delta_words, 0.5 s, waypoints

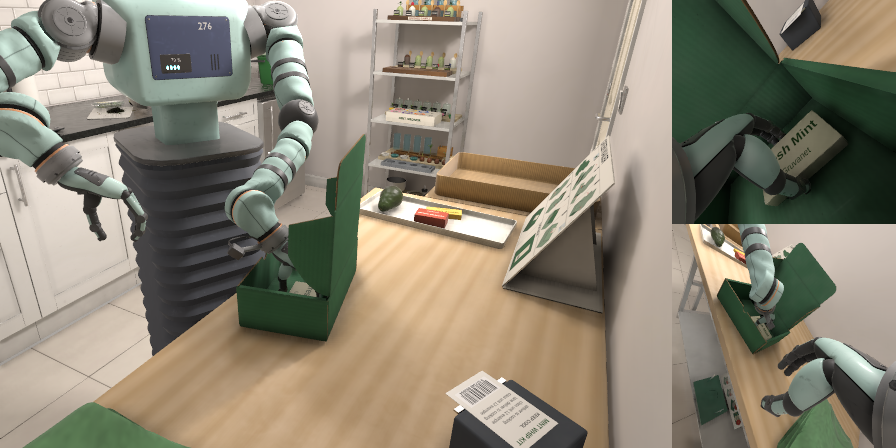R -335 323 666, 6 100 0, 100 -6 5, 40, tips 13 13 104, 18 65 105, 4 66 105. L -53 507 771, 5 100 -1, -97 5 24, 56, tips 13 -5 104, 18 -73 106, 3 -74 105. Base. Camera 528, 1 41 91, 100 -2 0

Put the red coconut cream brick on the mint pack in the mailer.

R right 0 open 1t500500500i500499500m500500500 L up 22 open 15t500508500i500492500m500494500 B500500500
